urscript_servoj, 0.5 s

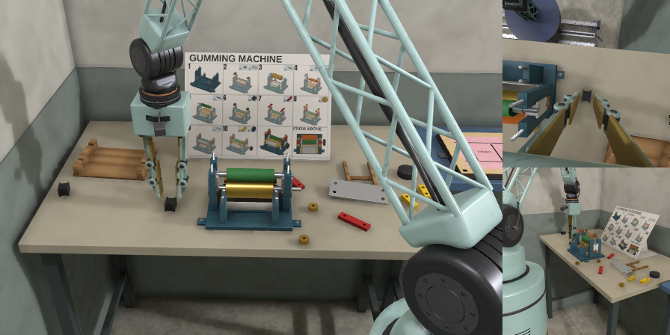R joints 46 39 109 0 32 -134, 535 -532 886, 0 0 -100, 100 -5 0, 38. Torso joints 98. Base. Camera 319 509 1627, 1 -84 -55, -100 -2 1
servoj([0.8108, 0.6880, 1.8965, -0.0033, 0.5584, -2.3328])
rq_move(199)
set_torso([0.098])
set_base([0.000, 0.000, 0.0000])

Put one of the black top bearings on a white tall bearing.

servoj([0.8121, 0.7290, 1.9084, 0.0105, 0.5045, -2.3541])
rq_move(234)
set_base([0.000, 0.000, 0.0001])
